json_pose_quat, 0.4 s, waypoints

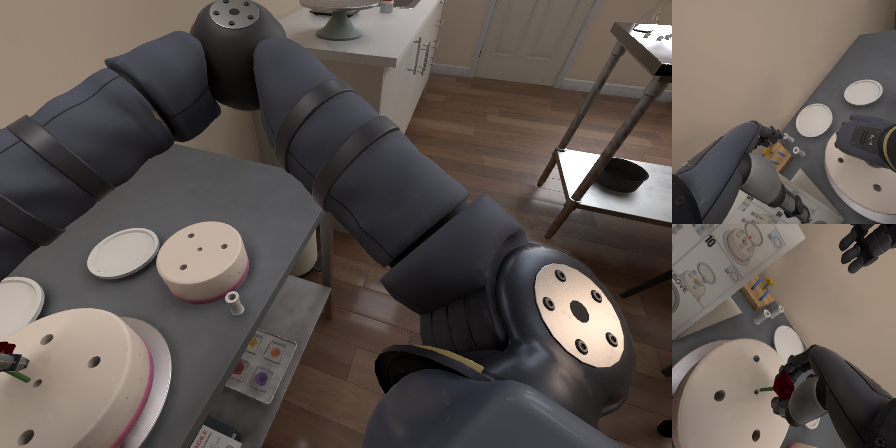R 486 81 153, 11 -19 -98, 86 52 0, 16, tips 15 28 124, 24 63 125, 7 55 125, -10 41 63, -22 39 57. L 483 204 305, 0 0 -100, -100 0 0, 96, tips 15 12 123, 21 -106 124, 4 -106 125, -13 -107 122, -28 -104 102. Base. Head -50 45. Camera 103 -62 512, 45 -54 -71, -77 -64 0
{"right": {"position": [0.486, 0.081, 0.153], "rotation": [0.096, 0.488, 0.866, -0.056], "gripper": 0.016, "thumb": [0.015, 0.028, 0.124], "index": [0.024, 0.063, 0.125], "middle": [0.007, 0.055, 0.125], "ring": [-0.010, 0.041, 0.063], "little": [-0.022, 0.039, 0.057]}, "left": {"position": [0.483, 0.204, 0.305], "rotation": [0.000, 0.707, -0.707, 0.000], "gripper": 0.096, "thumb": [0.015, 0.012, 0.123], "index": [0.021, -0.106, 0.124], "middle": [0.004, -0.106, 0.125], "ring": [-0.013, -0.107, 0.122], "little": [-0.028, -0.104, 0.102]}, "base": [0.000, 0.000, 0.000], "head": [-0.872, 0.787]}

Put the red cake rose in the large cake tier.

{"right": {"position": [0.486, 0.080, 0.148], "rotation": [0.103, 0.488, 0.865, -0.062], "gripper": 0.002, "thumb": [0.015, 0.031, 0.123], "index": [0.024, 0.061, 0.125], "middle": [0.006, 0.054, 0.125], "little": [-0.021, 0.039, 0.057]}, "left": {"position": [0.482, 0.204, 0.306], "rotation": [0.001, 0.707, -0.707, -0.001]}, "head": [-0.871, 0.786]}
